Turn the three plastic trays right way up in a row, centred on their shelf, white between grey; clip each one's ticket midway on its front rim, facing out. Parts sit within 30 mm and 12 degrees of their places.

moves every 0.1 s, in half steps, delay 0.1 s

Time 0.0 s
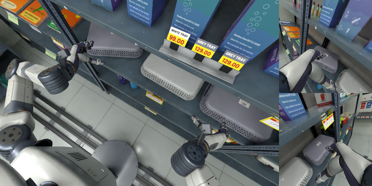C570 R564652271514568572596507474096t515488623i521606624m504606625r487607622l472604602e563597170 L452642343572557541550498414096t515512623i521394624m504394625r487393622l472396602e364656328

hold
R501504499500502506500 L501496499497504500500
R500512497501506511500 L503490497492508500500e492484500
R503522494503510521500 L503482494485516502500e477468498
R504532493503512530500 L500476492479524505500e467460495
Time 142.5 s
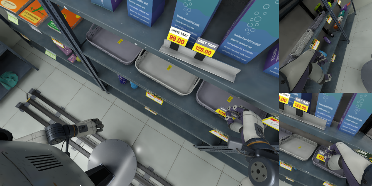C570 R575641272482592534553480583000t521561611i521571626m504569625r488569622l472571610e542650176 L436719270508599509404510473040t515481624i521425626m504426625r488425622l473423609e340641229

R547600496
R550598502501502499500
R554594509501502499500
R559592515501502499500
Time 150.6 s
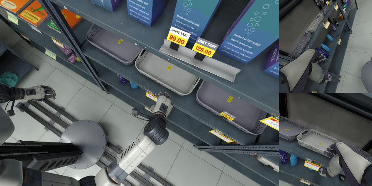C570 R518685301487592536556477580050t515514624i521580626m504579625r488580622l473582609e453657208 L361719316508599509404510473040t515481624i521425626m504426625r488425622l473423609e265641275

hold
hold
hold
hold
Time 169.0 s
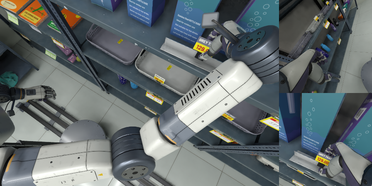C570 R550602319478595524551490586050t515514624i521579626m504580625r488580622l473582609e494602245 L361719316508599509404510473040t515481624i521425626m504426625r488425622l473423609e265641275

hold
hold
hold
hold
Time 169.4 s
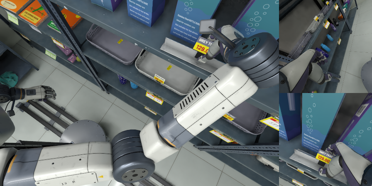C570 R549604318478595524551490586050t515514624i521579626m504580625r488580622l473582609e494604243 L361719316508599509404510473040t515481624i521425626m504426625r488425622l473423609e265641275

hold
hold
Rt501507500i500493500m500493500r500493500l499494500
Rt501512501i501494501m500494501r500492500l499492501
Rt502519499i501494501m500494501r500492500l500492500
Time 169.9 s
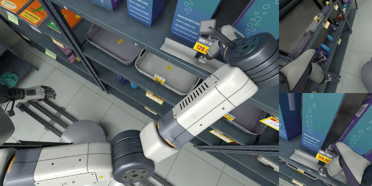C570 R549604318478595524551490586044t515517624i521576626m504576625r488577622l472579609e494604243 L361719316508599509404510473040t515481624i521425626m504426625r488425622l473423609e265641275

Rt503524494i500493500m500493500r500494500l500494500
Rt503524492i500491499
Rt504523490
Rt503519491
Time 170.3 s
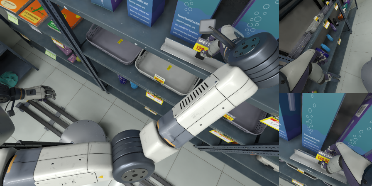C570 R549604318478595524551490586013t518541620i521568626m504569626r488570622l472571609e494604243 L361719316508599509404510473040t515481624i521425626m504426625r488425622l473423609e265641275

Rt503516492m500499500
Rt502515491i499499500
Rt502515490i499496499
R500500500t501513491i499492498
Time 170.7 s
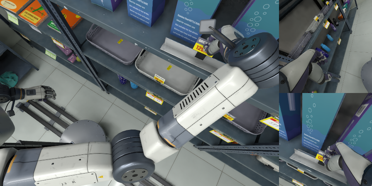C570 R549604318478595524551490586000t521557614i521568626m504567625r488569622l472571609e494604243 L361719316508599509404510473040t515481624i521425626m504426625r488425622l473423609e265641275

Ri499489498
hold
Rm500499499
R501496501
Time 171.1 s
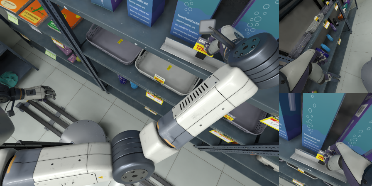C570 R549604318478595524551490586000t521559612i520569626m504568626r488569622l472571609e494604243 L361719316508599509404510473040t515481624i521425626m504426625r488425622l473423609e265641275

R501484501
R500466500
R496452496
R483450474
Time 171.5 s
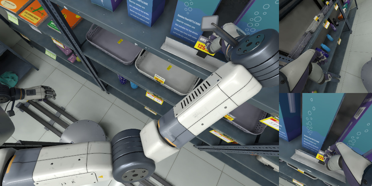C570 R549601318478595524551490586000t521559612i520569626m504568625r488569622l472571609e494602244 L361719316508599509404510473040t515481624i521425626m504426625r488425622l473423609e265641275

R461462438
R452476419
R458486424
R472492450
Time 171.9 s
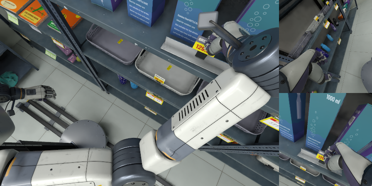C570 R542593307479595524551490585000t521560612i520569626m504569625r488569622l472571609e494604233 L361719316508599509404510473040t515481624i521425626m504426625r488425622l473423609e265641275

R486498479
hold
hold
hold
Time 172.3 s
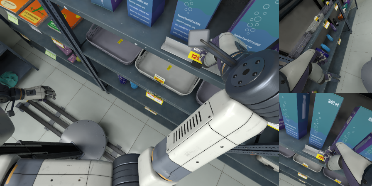C570 R539592302479595524551490585000t521560612i520569626m504569625r488569622l472571609e494605230 L361719316508599509404510473040t515481624i521425626m504426625r488425622l473423609e265641275

R485514505
R468530514497502500500
R443550527
R427558536496502499500
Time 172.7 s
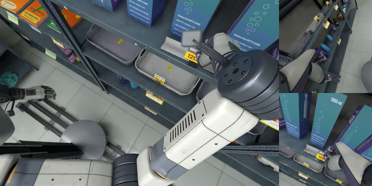C570 R536595304479595524551490585000t521560612i520569626m504569625r488569622l472571609e493608230 L361719316508599509404510473040t515481624i521425626m504426625r488425622l473423609e265641275

R417566538
R414566536499502499500
R412566531499502499500
R412566531
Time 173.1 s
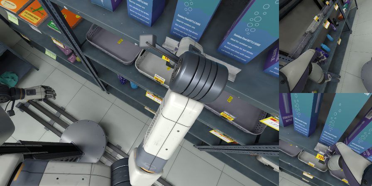C570 R521607311480595522552492585000t521560612i520569626m504569625r488569622l472571609e490618226 L361719316508599509404510473040t515481624i521425626m504426625r488425622l473423609e265641275

R415568531499502499500
R415570534
R417572535
R421572537
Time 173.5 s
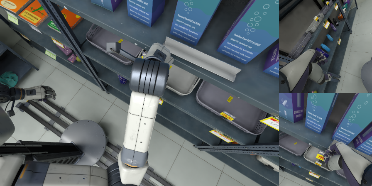C570 R504621317481596521553492584000t521560612i520569626m504569625r488569622l472571609e485628223 L361719316508599509404510473040t515481624i521425626m504426625r488425622l473423609e265641275

R423572541
R426572543503500500500
R430572550
R433572556503502500500
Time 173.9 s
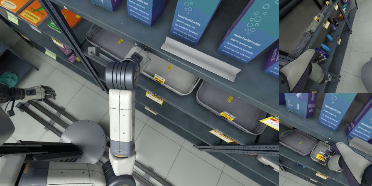C570 R488635325481596522553491584000t521560612i520569626m504569625r488569622l472571609e480637225 L361719316508599509404510473040t515481624i521425626m504426625r488425622l473423609e265641275

R437570561503502500500
R440570567506502500500
R444568571
R446566572503502500500
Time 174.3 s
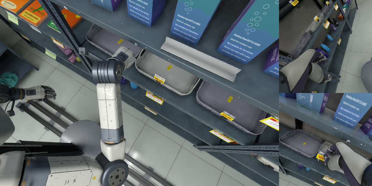C570 R476650338482595524554489583000t521560612i520569626m504569625r488569622l472571609e472646232 L361719316508599509404510473040t515481624i521425626m504426625r488425622l473423609e266641275

R447566574503502500500
R447566576504502498500
R447564576
R447564576503502497500
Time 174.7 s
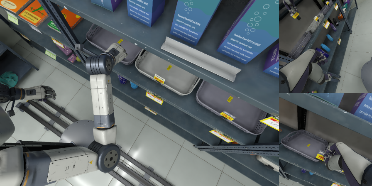C570 R465663353482595527555487582000t521560612i520569626m504569625r488569622l472571609e464654243 L361719316508599509404510473040t515481624i521425626m504426625r488425622l473423609e266641275

R446564578503502497500
R446564578504502498500
R446562575504502498500e460508553
R444564574506502497500e470500551
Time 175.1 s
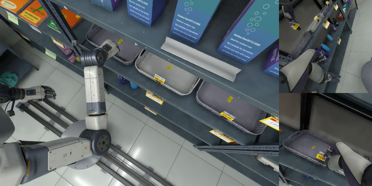C570 R453677370484594529556485581000t521560612i520569626m504569625r488569622l472571609e451658258 L361719316508599509404510473040t515481624i521425626m504426625r488425622l473423609e266641275

R444564574506502497500e462498554
R447562571507502498500e449502554
R453552558
R465540541
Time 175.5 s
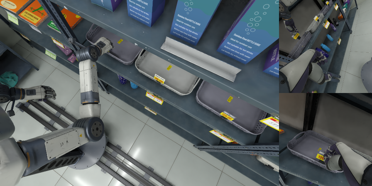C570 R444689383485594532556482580000t521560612i520569626m504569625r488569622l472571609e445658266 L361719316508599509404510473040t515481624i521425626m504426625r488425622l473423609e266641275

R483520522501502499500
hold
hold
hold
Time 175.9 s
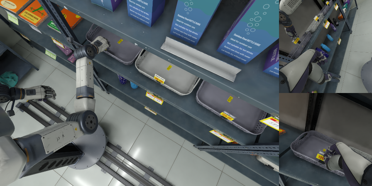C570 R439694389486594533557480580000t521560612i520569626m504569625r488569622l472571609e440658271 L361719316508599509404510473040t515481624i521425626m504426625r488425622l473423609e265641275

hold
R501504501
R501510501
R503516503
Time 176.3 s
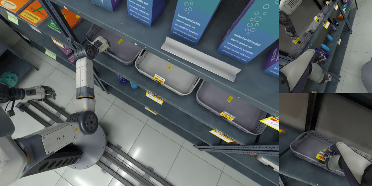C570 R439694389486593533557480580000t521560612i520569626m504569625r488569622l472571609e440658271 L361719316508599509404510473040t515481624i521425626m504426625r488425622l473423609e265641275

R502520504
R502522504
R502522504
R504522504
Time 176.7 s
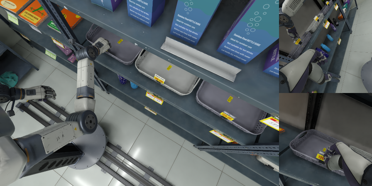C570 R439698390486593533557480580000t521560612i520569626m504569625r488569622l472571609e439658271 L361719316508599509404510473040t515481624i521425626m504426625r488425622l473423609e265641275

R504522504
R503518503
R500512503
hold
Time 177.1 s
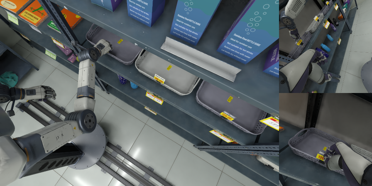C570 R440702391486593533557480580000t521560612i520569626m504569625r488569622l472571609e438658272 L361719316508599509404510473040t515481624i521425626m504426625r488425622l473423609e265641275

hold
R500500500
hold
R500500500500498500500
R500500500
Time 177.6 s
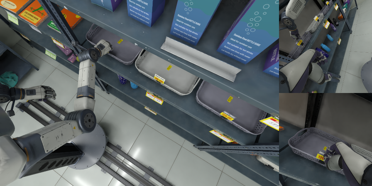C570 R440703391486593533557480580000t521560612i520569626m504569625r488569622l472571609e438658272 L361719316508599509404510473040t515481624i521425626m504426625r488425622l473423609e265641275

hold
hold
Rt501505496i500495499m500499500
Rt500501500i500499500m500499500
Rt500498501i500502500m500502500r500502500l500502500
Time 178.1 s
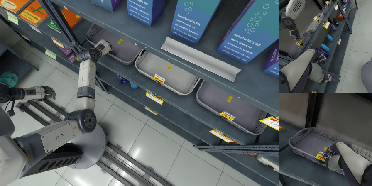C570 R440703391486593533556480580000t521560612i520569626m504569625r488569622l472571609e438658272 L361719316508599509404510473040t515481624i521425626m504426625r488425622l473423609e265641275

R501498501t500496501i500504500m500505500r500505500l500505500
R503484503t498479507i500509499m500511500r500510500l500510500
R503466503t496462510i500512499m500513500r500511500l500512500
R500446500t495465509i501507499m500506500r500506500l500506500
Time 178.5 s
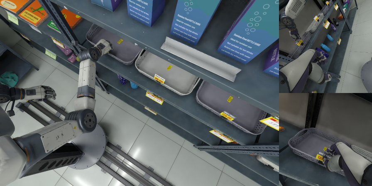C570 R440701391486593533556480580013t520548617i520576626m504576626r488576622l472578610e438658272 L361719316508599509404510473040t515481624i521425626m504426625r488425622l473423609e265641275

R492436488t496476505i501501500m500501500e517498491
R475446462t498489502m500498500e513512468
R460468434t499494501e501526445
R450482418e492534431
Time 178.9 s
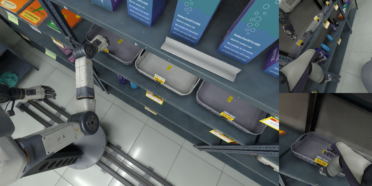C570 R437690387486593533556480580048t516517624i521580626m504580626r488580622l472582610e441658270 L361719316508599509404510473040t515481624i521425626m504426625r488425622l473423609e265641275

R449484416e489532431
R447486415500500500500t500499500e487528431
R449486419e485524436
R458488433e487516448
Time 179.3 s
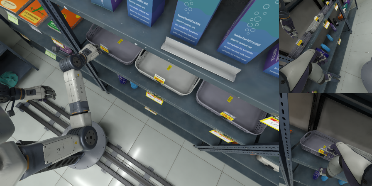C570 R426686368487593533557480580050t515515624i521580626m504580626r488580622l472582610e438666253 L361719316508599509404510473040t515481624i521425626m504426625r488425622l473423609e265641275

R469492451
R483496474
R494500492
hold
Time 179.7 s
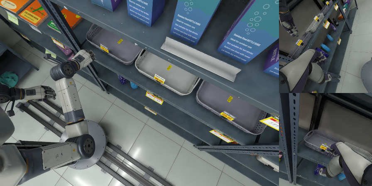C570 R422685361486593533557480580050t515515624i521580626m504580626r488580622l472582610e437667248 L361719316508599509404510473040t515481624i521425626m504426625r488425622l473423609e265641275

hold
hold
hold
hold
hold
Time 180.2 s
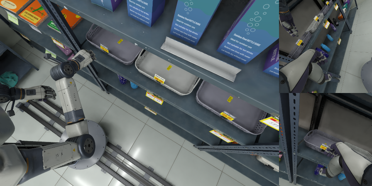C570 R422685361486593533557480580050t515515624i521580626m504580626r488580622l472582610e437667248 L361719316508599509404510473040t515481624i521425626m504426625r488425622l473423609e265641275

hold
hold
hold
hold
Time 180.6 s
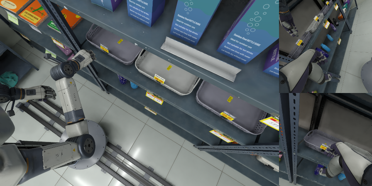C570 R422685361486593533557480580050t515515624i521580626m504580626r488580622l472582610e437667248 L361719316508599509404510473040t515481624i521425626m504426625r488425622l473423609e265641275

hold
hold
hold
hold
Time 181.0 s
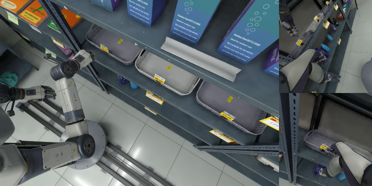C570 R422685361486593533557480580050t515515624i521580626m504580626r488580622l472582610e437667248 L361719316508599509404510473040t515481624i521425626m504426625r488425622l473423609e265641275

done
